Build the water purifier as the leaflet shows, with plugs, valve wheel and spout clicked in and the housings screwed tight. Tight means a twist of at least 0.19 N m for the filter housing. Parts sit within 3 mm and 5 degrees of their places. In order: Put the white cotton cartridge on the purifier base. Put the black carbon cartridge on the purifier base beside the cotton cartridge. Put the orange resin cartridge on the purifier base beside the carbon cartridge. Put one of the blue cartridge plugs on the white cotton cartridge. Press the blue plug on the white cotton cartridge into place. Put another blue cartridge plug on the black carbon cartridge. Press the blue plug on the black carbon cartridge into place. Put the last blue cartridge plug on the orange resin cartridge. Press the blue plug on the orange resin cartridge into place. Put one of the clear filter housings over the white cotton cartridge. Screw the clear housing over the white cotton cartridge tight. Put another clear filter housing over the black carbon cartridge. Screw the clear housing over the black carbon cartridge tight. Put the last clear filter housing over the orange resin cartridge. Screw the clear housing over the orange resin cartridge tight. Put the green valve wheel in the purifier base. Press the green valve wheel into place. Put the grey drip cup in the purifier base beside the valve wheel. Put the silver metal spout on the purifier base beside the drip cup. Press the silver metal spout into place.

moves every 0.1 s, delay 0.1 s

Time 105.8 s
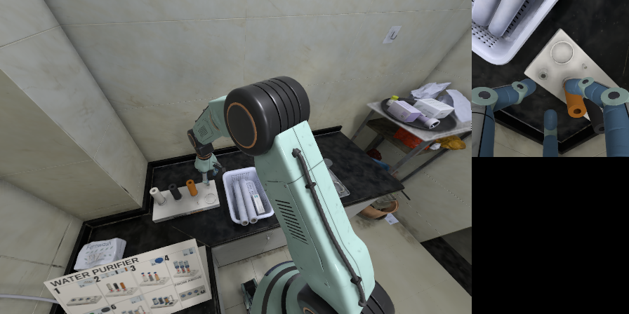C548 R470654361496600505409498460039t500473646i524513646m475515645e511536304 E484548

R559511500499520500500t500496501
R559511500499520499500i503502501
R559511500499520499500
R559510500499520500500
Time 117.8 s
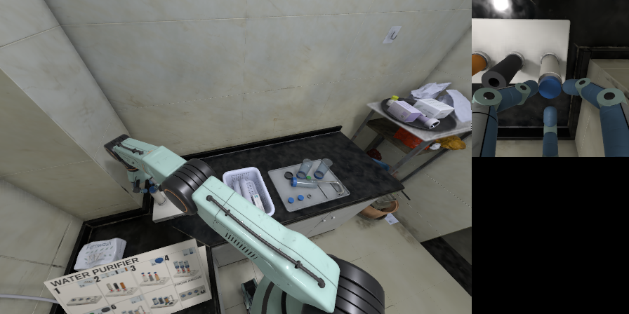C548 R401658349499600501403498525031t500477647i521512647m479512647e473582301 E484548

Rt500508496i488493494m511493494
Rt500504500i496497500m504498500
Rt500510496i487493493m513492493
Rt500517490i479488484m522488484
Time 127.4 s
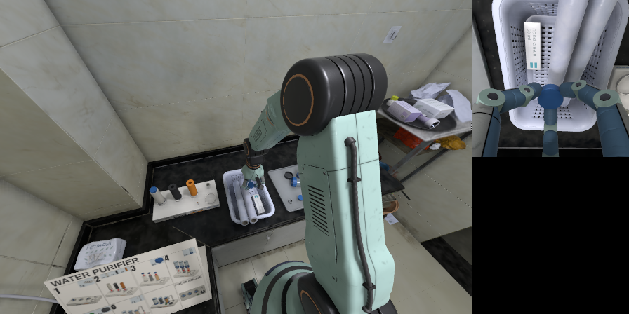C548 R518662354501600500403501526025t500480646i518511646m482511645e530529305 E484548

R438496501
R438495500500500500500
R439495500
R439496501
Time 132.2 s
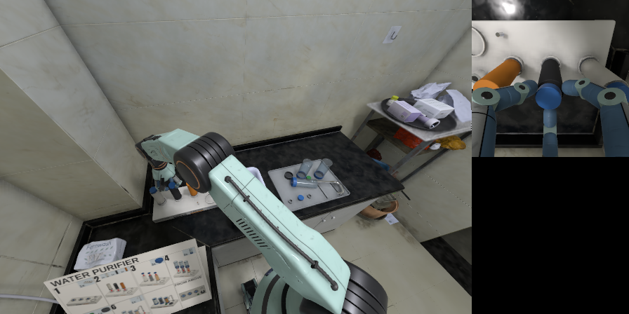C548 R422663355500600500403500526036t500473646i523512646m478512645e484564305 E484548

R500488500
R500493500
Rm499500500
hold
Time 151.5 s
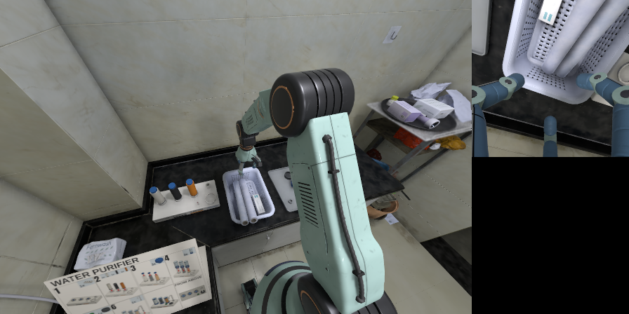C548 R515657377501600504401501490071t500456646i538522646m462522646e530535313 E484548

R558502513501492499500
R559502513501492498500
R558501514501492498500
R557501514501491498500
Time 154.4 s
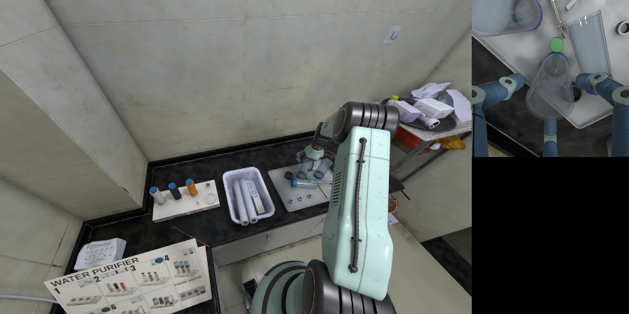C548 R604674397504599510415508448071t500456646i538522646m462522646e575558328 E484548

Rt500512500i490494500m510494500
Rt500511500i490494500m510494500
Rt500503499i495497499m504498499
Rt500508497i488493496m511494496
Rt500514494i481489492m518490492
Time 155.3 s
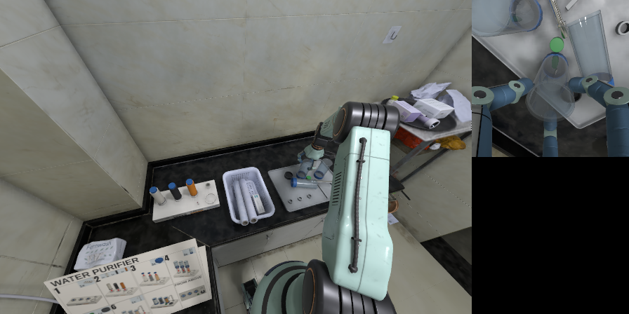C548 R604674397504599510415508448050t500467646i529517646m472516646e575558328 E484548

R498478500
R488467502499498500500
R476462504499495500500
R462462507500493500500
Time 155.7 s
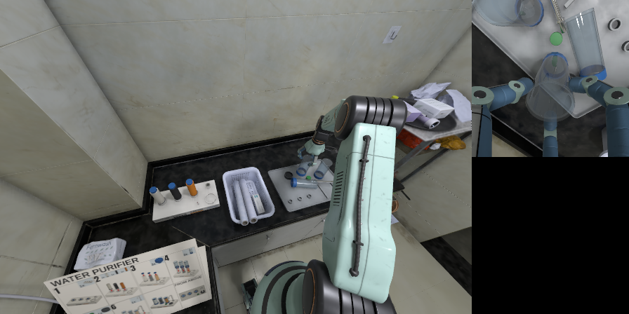C548 R600663397503599510416508447050t500467646i529517646m472516646e573553325 E484548

R451468509499492500500
R447471510499492500500
R447471510499491500500
R448471509499491500500
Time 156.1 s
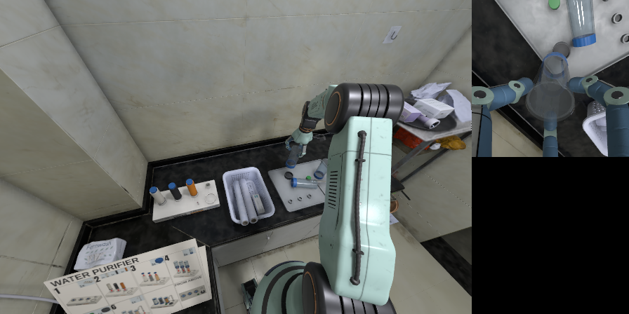C548 R579649401503600509423508437050t500467646i529517646m472516646e562544322 E484548

R448471510500491500500
R447471510500491501500t500513496i482488492
R446471509499491501500
R446473507499491500500
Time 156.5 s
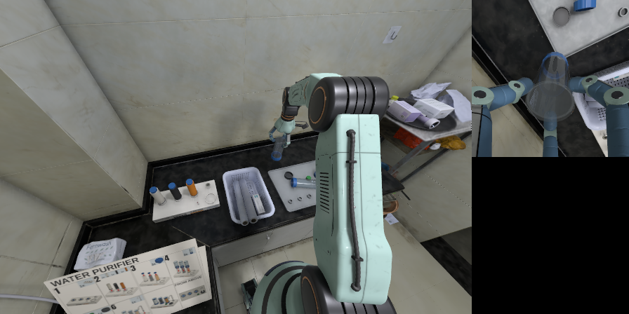C548 R555636405502600509432508427050t500467646i529517646m472516646e551540320 E484548

R446475505500491500500
R444478500500490501500
R443481496499490501500
R443485492499490500500
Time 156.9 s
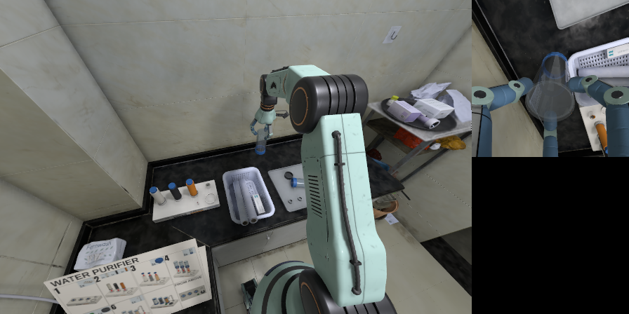C548 R531626407500600508444507417050t500467646i529516646m472516646e541539319 E484548

R443489488500489500500
R442493483500489501500
R443496480499489501500
R444500477499489501500
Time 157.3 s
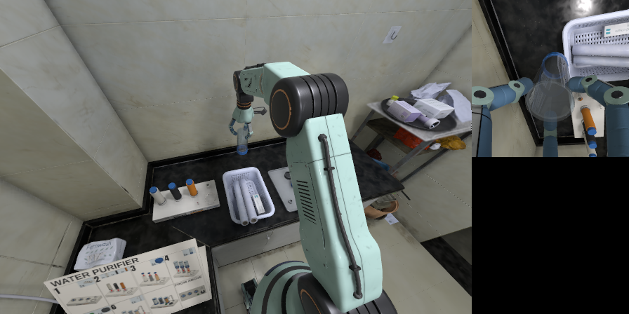C548 R505621401499600508458507409050t500467646i529516646m472516646e530538316 E484548

R445502475500489501500
R446503473500489500500
R446504471500489500500
R447505472500489501500
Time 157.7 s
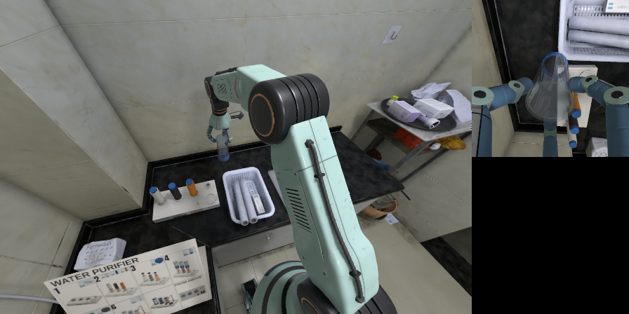C548 R481622389498600507474506404050t500467646i529516646m472516646e520537311 E484548

R447504472499489501500
R446505472499489501500
R445504473500489501500
R446504473500490501500
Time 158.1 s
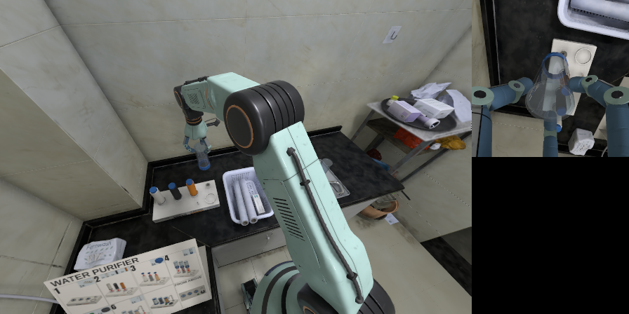C548 R457625377496600506491506401050t500467646i529516646m472516646e510538307 E484548

R446504472500489501500m516490494
R447504472500489500500
R446504472500489501500
R446505472500489501500
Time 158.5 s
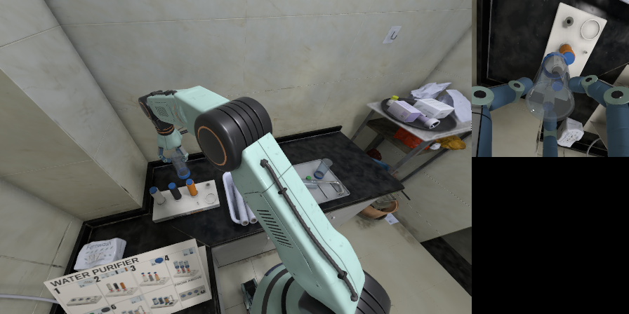C548 R433626365496600506507506400050t500467646i529516646m472516646e498544303 E484548

R447505473500490501500
R450504474500490501500
R454504476500491501500
R466503482500493501500
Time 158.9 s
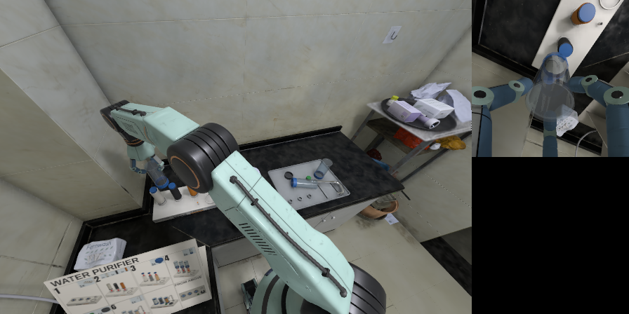C548 R410628353494600505523506403050t500467646i529516646m472516646e485555300 E484548

R477502488500495501500
R489500495
hold
hold
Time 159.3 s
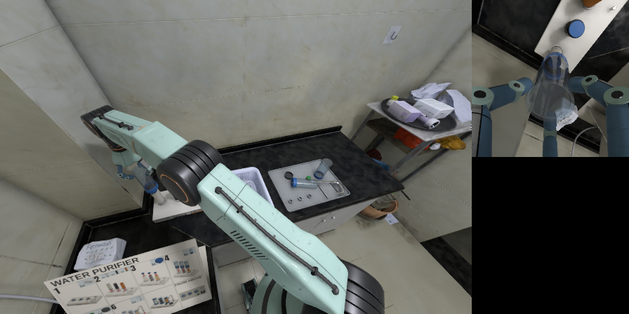C548 R401629349493600505528507404050t500467646i529516646m472516646e478564298 E484548

hold
R500508502
R499518503
R499529502
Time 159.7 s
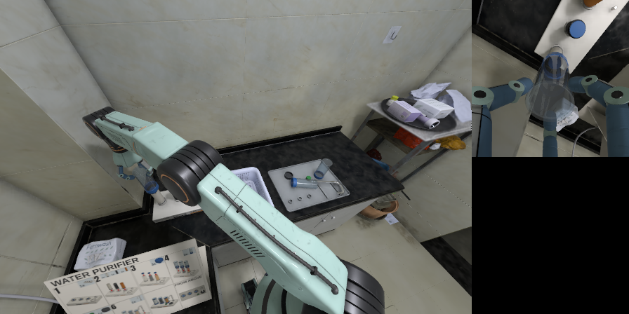C548 R401632350493600505528507404050t500467646i529516646m472516646e478564298 E484548

R500534501
R500531500
R500524500
R500512500
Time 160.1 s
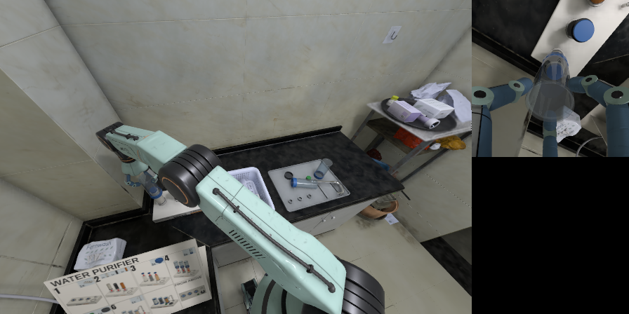C548 R401645350493600505528506404050t500467646i529516646m472516646e477568299 E484548

R500503500
hold
hold
R500507499
R500515499
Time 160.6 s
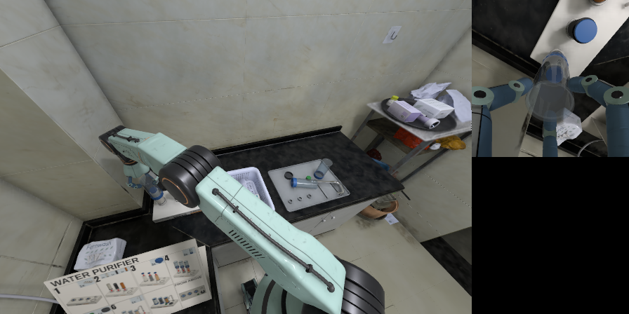C548 R401647350493600505528507404050t500467646i529516646m472516646e477569300 E484548

R500522499
R500524500
R500520500
R500514500
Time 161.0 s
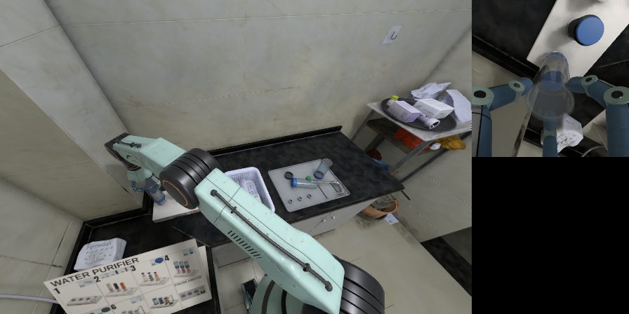C548 R401656350493600505528506404050t500467646i529516646m472516646e476572300 E484548

R500511500
R500509500
R500509500
R501508500
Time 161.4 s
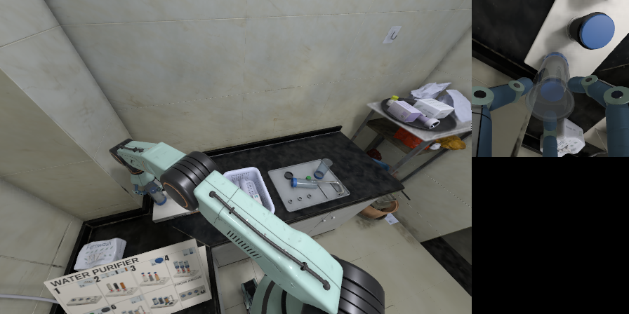C548 R401661350493600505528507404050t500467646i529516646m472516646e475575301 E484548

R501505500
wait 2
R500501500t500510497i486491495m512492496
R500500500500500499500t500503499i495497499m504497499
R499499502498500496500t500499500i501501500m499501500
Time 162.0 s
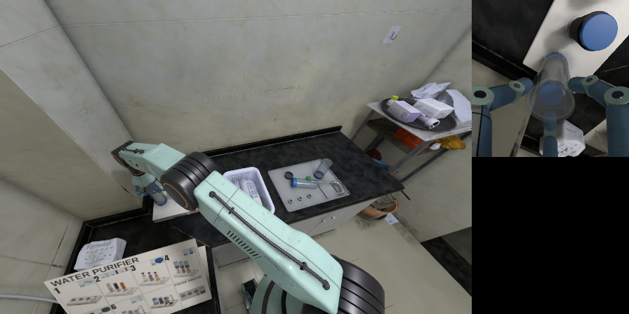C548 R401663350493600505528507404050t500467646i529517646m472516646e475575301 E484548

R499499503496496494500
R499499502498475495500t500497500i502501500m498501500
R500500500500458498500t500501500i497498499m503498499
R501500500500469500500t500507499i489493497m511494497
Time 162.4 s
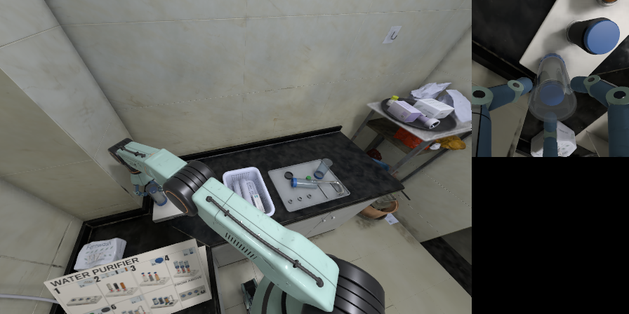C548 R401663350499600501543502410055t500466646i531519647m469518646e473585301 E484548

R501499500500489500500t500514497i481489494m519490494
R500500501500498500500t500514495i481488492m521489492
Rm521490492
Ri482489493
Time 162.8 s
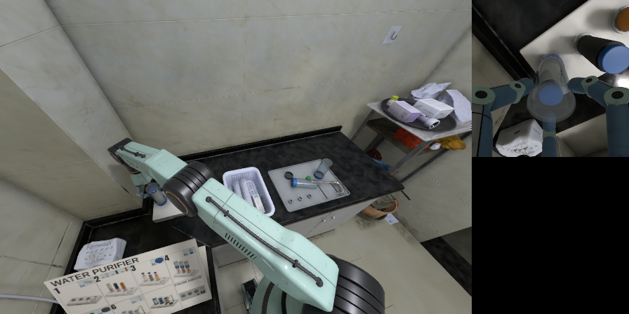C548 R401663350499600501567501425050t500469646i528517646m470516646e473585302 E484548

Rt500512496
R500499500
hold
R500500500500504500500
R500500500500524500500
R500500500500546500500
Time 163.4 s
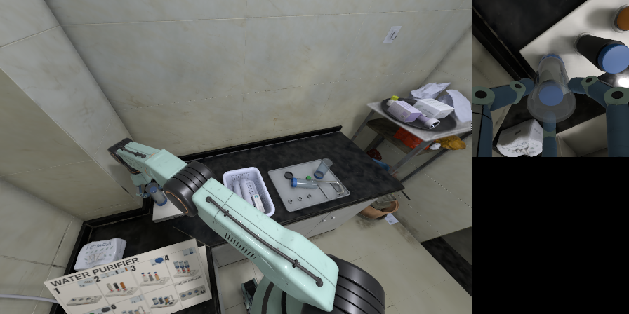C548 R401663350499600501566501425049t500469645i528517646m470516646e473585302 E484548

R500500501500556500500
R500500500500557501500i480491493
R500500500500558501500
R500500500499559501500
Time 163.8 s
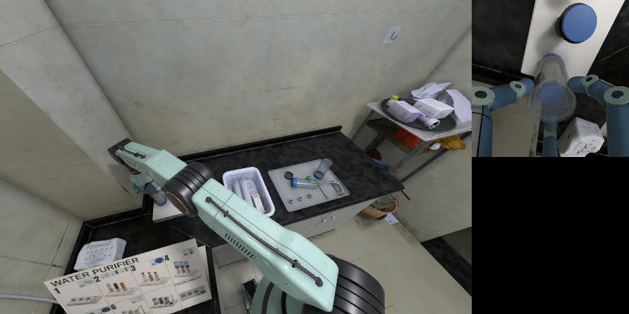C548 R401663350499600501494501400049t500469646i529516646m471516646e473585302 E484548

R499500501499558501500
R499500501499559500500
R499500500500558500500
R499500500500558501500
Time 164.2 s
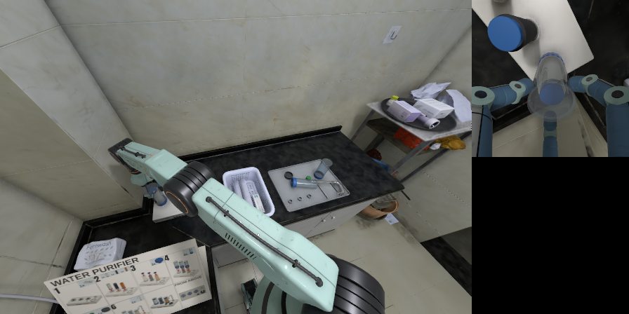C548 R401663350499600501419500442049t500469646i530516646m471516646e472586302 E484548

R499500501500559501500i478493492m518489493
R499500501500558501500
R498500501500558501500
R499500501500559501500
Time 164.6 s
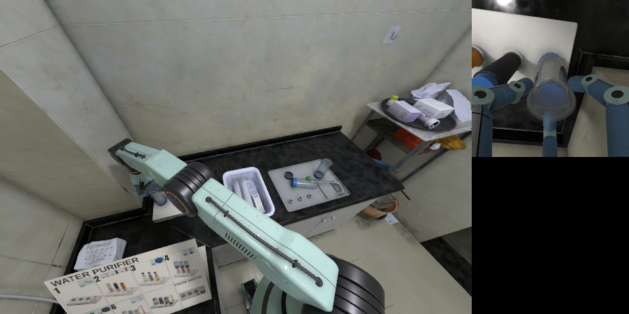C548 R401663350499600501403499525049t500468646i530516646m471515646e472585302 E484548

R499500502500558501500
R499500502500554501500
R499500502500534501500
R499499502500512500500t500511497i485495495m514493495
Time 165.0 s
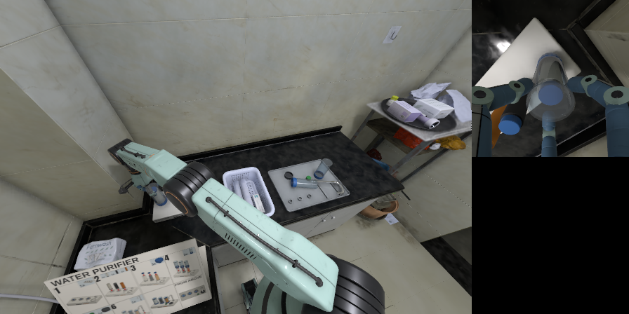C548 R401663350499600501456499590049t500468646i529516646m470515646e473585302 E484548

Rt500504499i495498499m505498499
Rt500499500i501500500m499501500
Rt500497500i503502500m498502500
Rt500496500i504503500m496503500
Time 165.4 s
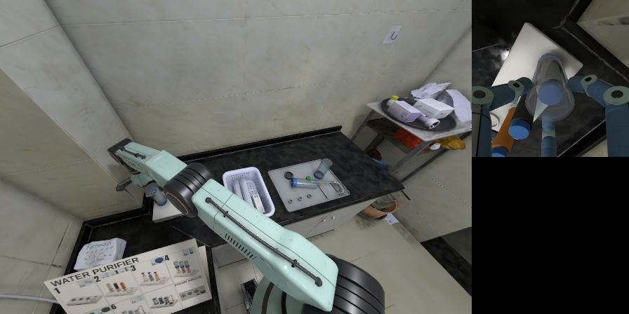C548 R401663350500600500466499594052t500466646i530515646m469515646e472586302 E484548

R500500501
hold
hold
R500500500500496500500t500499500i501501500m499501500
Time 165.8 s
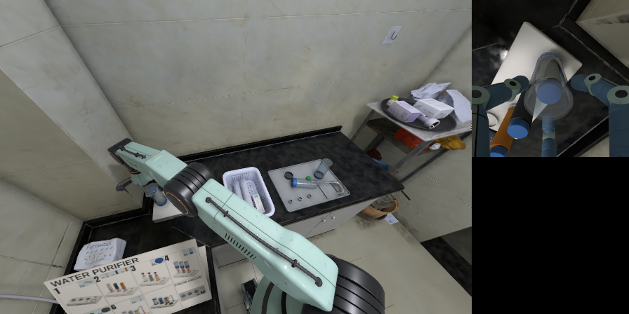C548 R401663350499600501466499594060t500462646i533518646m466517646e472586302 E484548

R500500500500475500500m500502500
R500500500500454500500t500499500i501502500
R500500500501444500500t500499500m500502500
R500500500501442500500
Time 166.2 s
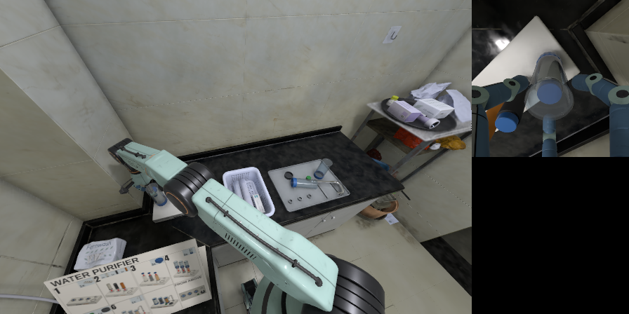C548 R401663350499600501435499576062t500461646i534519646m466519646e473586302 E484548

R500500500500442500500
R500501500500442499500
R500500500501442499500
R500500500501441500500
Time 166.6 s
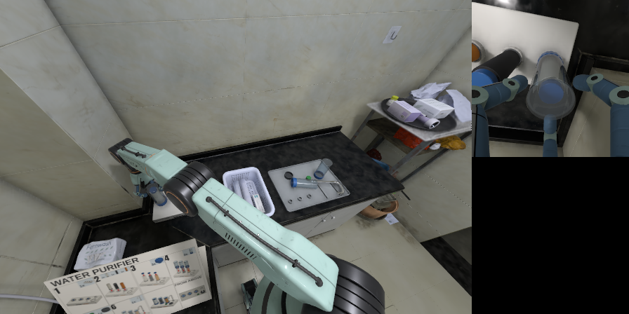C548 R401663350499600501400499499063t500461646i534520646m466520646e473585302 E484548

R500500500500442500500
R500500500500442499500
R500500500501442499500
R500500500501442500500
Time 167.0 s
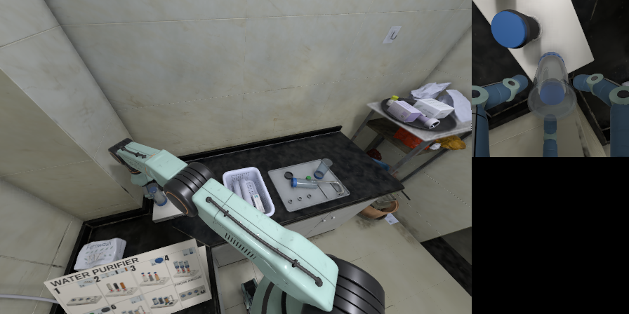C548 R401663350499600501430500429063t500461646i534520646m466520646e472586302 E484548

R500500500500442500500
R500500500500441500500
R500500500501442500500
R500499500501447500500t500505500i495497500m505497500
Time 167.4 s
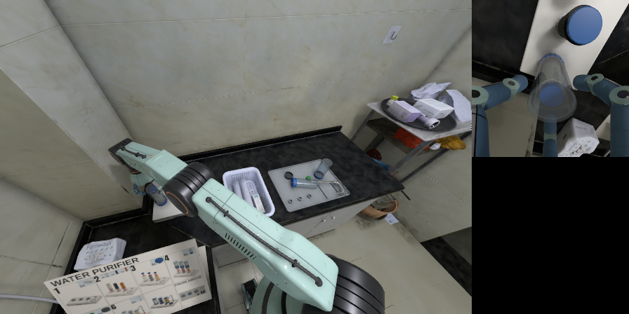C548 R401663350499600501521501402063t500461646i534520646m466520646e473585302 E484548

R500500500500467499500t500511500i490494500m510494500
R500500500500488500500t500501500i498499500m502499500
Rt500504499i494496498m507496498
Rt500508497i487492495m514493495
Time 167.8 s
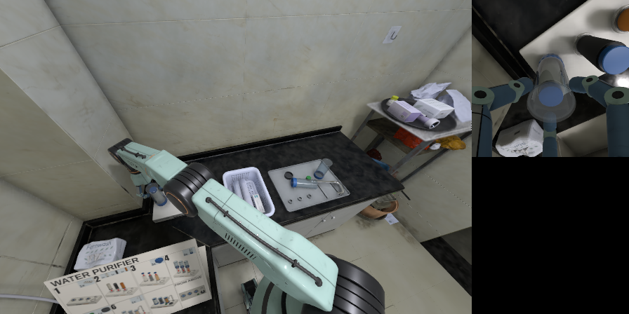C548 R401663350499600501566501425052t500467646i530517647m469517647e473585302 E484548

Rt500513496i482489493m519490493
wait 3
Ri483491493
Rm519491493
hold
hold
R500500500500524500500
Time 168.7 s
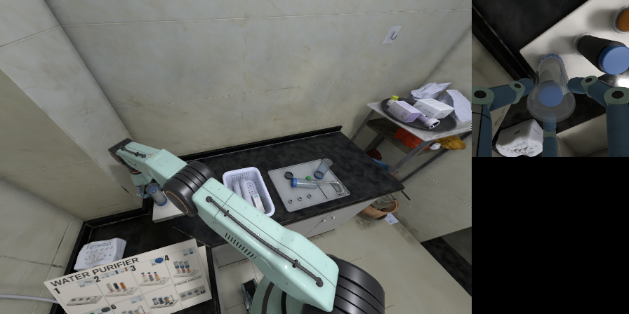C548 R401663350499600501567502425050t500468645i528516646m470516646e473585302 E484548

R500500500500549500500
R500500500500558500500
R500500501499557500500
R499500501499557501500
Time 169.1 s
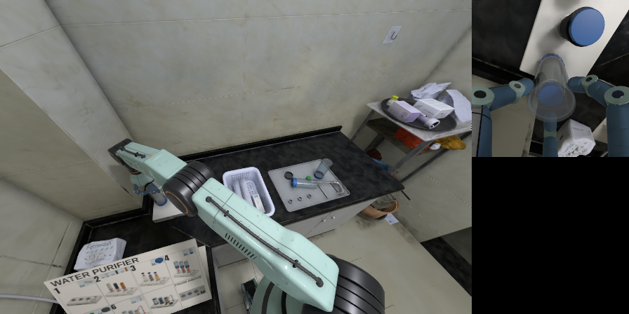C548 R401663350499600501515501401050t500469645i529516646m471517646e473585302 E484548

R499500500500558501500i481493494m517490494
R500500500500558500500
R499500501499558500500
R499500501499559501500
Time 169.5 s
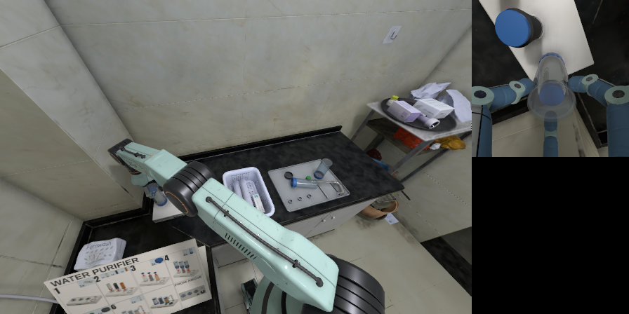C548 R401663350499600501434500425050t500469645i530516646m471517646e473585302 E484548

R499500501500559501500i479494493m515490494
R499500501500558501500
R499500501500558501500
R499500501500558501500
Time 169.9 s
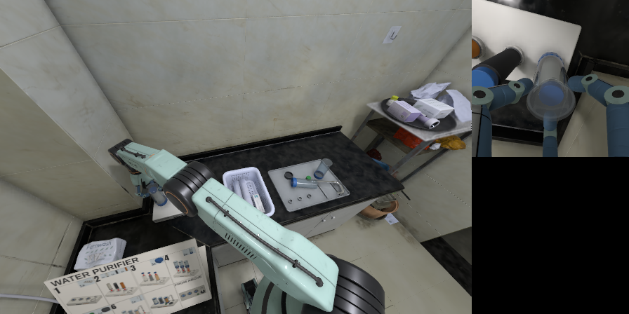C548 R401663350499600501401499514050t500468645i530515646m471516646e473585302 E484548

R499500501500558501500
R499500502499558501500
R499500502499554501500
R499500502500534500500i481496493
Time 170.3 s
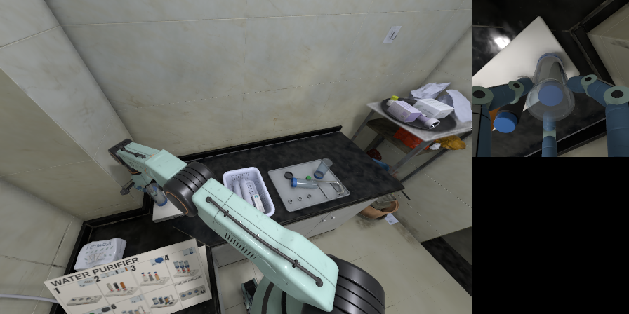C548 R401663350499600500447499585050t500467646i529515646m471515646e473585302 E484548

Rt500509498i486496496m512494496
Rt500503499i495499499m504498499
Rt500499500i501500500m500501500
Rt500497500i503502500m498502500
Rt500496500i504503500m497503500
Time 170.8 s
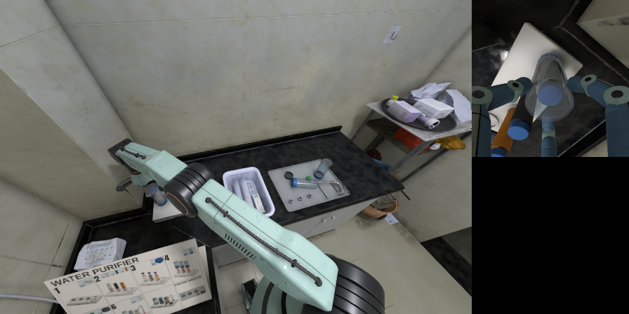C548 R401663350499600501466499594052t500465646i530515646m469515646e472586302 E484548

hold
hold
hold
R500500500500496500500i501501500m499501500
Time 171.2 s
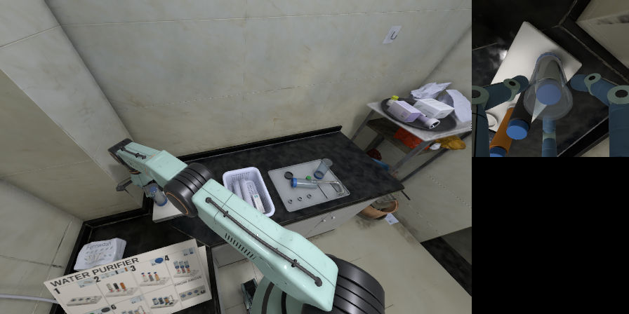C548 R401663350499600501465499594060t500462646i533517646m467517646e472586302 E484548

R500500500500476500500t500499500i501502500m499502500
R500500500501454500500
R500500500501444500500t500499501
R500500499500442500500
